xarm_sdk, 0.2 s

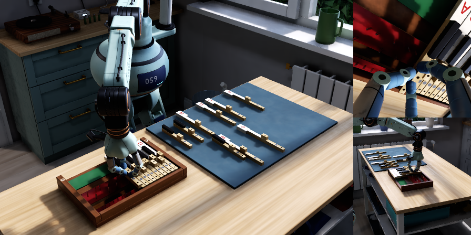R 503 -441 75, -8 10 -99, 2 100 10, 10, tips 0 -2 144, 16 8 146, -18 8 146. Base. Camera 1322 -957 837, -64 56 -52, 66 75 -1
arm.set_servo_cartesian([503.3, -441.2, 75.5, 174.5, -4.6, 179.5])
arm.set_gripper_position(60)
arm.move_thumb(0.0, -1.9, 144.2)
arm.move_index(16.0, 7.6, 146.2)
arm.move_middle(-17.6, 8.1, 145.9)
base.move(0.0, 0.0, 0.0)

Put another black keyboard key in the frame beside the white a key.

arm.set_servo_cartesian([503.3, -441.2, 71.6, 174.5, -4.6, 179.5])
arm.set_gripper_position(0)
arm.move_thumb(0.0, -0.7, 143.5)
arm.move_index(8.1, 6.2, 143.1)
arm.move_middle(-8.8, 6.0, 142.2)
